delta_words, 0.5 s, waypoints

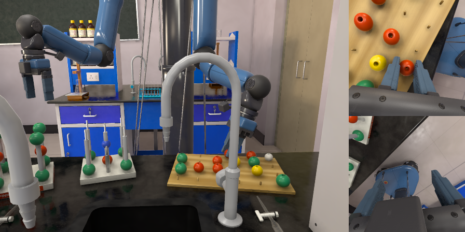R -463 133 846, 0 100 0, -86 0 50, 94. L 173 306 752, -37 93 -6, -16 0 99, 29. Base. Camera 1135, 0 24 97, 100 1 0

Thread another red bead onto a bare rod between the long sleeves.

R right 0 L left 51 up 46 near 7 tipaway 0 close 6 B500500500
